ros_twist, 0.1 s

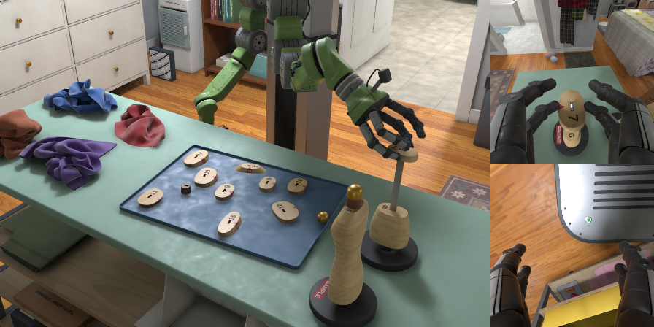R 179 -182 447, 0 0 -100, 0 100 0, 126, tips 18 -74 147, 18 74 147, -18 74 147, -18 -74 147. L 255 890 1067, -27 83 -50, 95 30 0, 45, tips 18 30 146, 18 -31 147, -18 -27 146, -18 26 146. Base. Camera 1031 1576 1627, -43 -74 -52, -86 51 -1

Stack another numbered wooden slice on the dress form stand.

right_twist: {linear: {x: 0.000, y: 0.000, z: 0.000}, angular: {x: 0.00, y: 0.00, z: 0.00}}
right_gripper: {position: 0.126}
right_thumb: {thumb_x: 0.000, thumb_y: 0.000, thumb_z: 0.000}
right_index: {index_x: 0.000, index_y: 0.000, index_z: 0.000}
right_middle: {middle_x: 0.000, middle_y: 0.000, middle_z: 0.000}
right_ring: {ring_x: 0.000, ring_y: 0.000, ring_z: 0.000}
left_twist: {linear: {x: 0.004, y: -0.005, z: -0.119}, angular: {x: 0.00, y: 0.00, z: 0.00}}
left_gripper: {position: 0.045}
left_thumb: {thumb_x: 0.000, thumb_y: 0.000, thumb_z: 0.000}
left_index: {index_x: 0.000, index_y: 0.000, index_z: 0.000}
left_middle: {middle_x: 0.000, middle_y: 0.000, middle_z: 0.000}
left_ring: {ring_x: 0.000, ring_y: 0.000, ring_z: 0.000}
cmd_vel: {linear: {x: 0.000, y: 0.000}, angular: {z: 0.00}}
